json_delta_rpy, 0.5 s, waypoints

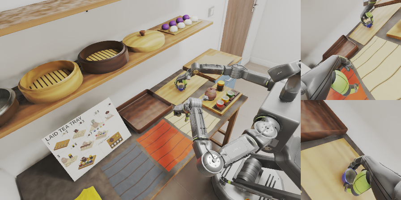R 692 -51 43, 0 2 -100, 96 26 1, 43, tips 15 17 124, 23 74 125, 6 76 125, -10 41 62, -21 40 56. L 449 278 123, -1 0 -100, -96 27 1, 47, tips 15 -16 124, 24 -78 125, 6 -78 125, -10 -40 66, -21 -39 59. Base. Camera 34 903 939, 56 -51 -66, -73 -67 -11

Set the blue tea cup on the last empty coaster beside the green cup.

{"right": {"position": {"x": -1.3, "y": -1.4, "z": 8.7}, "grip": 0.30, "thumb": {"thumb_x": 0.9, "thumb_y": 13.7, "thumb_z": -1.9}, "index": {"index_x": -0.7, "index_y": -6.6, "index_z": -0.8}, "middle": {"middle_x": -0.1, "middle_y": -7.7, "middle_z": -1.8}, "ring": {"ring_x": 0.0, "ring_y": 0.5, "ring_z": -4.4}, "little": {"little_x": 0.4, "little_y": 1.2, "little_z": -2.9}}, "left": {"position": {"x": -0.1, "y": 0.0, "z": 0.1}, "thumb": {"thumb_x": 0.1, "thumb_y": 0.5, "thumb_z": 0.1}, "index": {"index_x": 0.0, "index_y": -0.1, "index_z": 0.0}, "middle": {"middle_x": 0.0, "middle_y": -0.4, "middle_z": 0.0}, "ring": {"ring_x": -0.2, "ring_y": -0.4, "ring_z": 0.6}, "little": {"little_x": -0.5, "little_y": 0.0, "little_z": 0.4}}, "base": {"forward": -0.2, "left": 0.0, "turn_left": 0.0}}
